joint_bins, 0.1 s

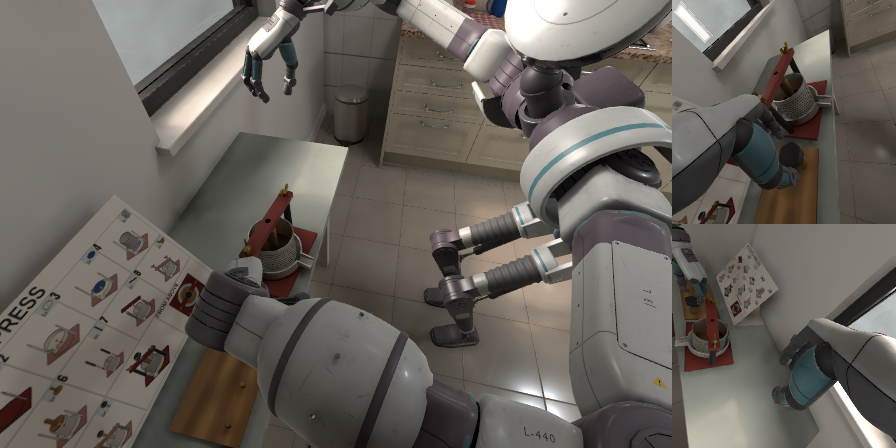R joints 143 49 -85 108 88 -71 32, 743 -107 325, 0 1 -100, 86 51 0, 41, tips 21 27 153, 30 89 154, 6 89 154. L joints -45 113 78 95 121 -60 -51, 741 356 108, 0 0 -100, -34 94 0, 39, tips 21 -17 153, 21 -99 155, 9 -54 93. Torso joints 285. Base. Camera 587 640 715, -1 -64 -77, -100 -2 2

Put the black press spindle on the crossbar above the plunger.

128 128 128 128 128 128 128 90 128 128 128 128 128 128 128 128 128 127 128 127 129 128 130 128 83 128 128 128 128 128 128 128 128 128 128 128 128 128
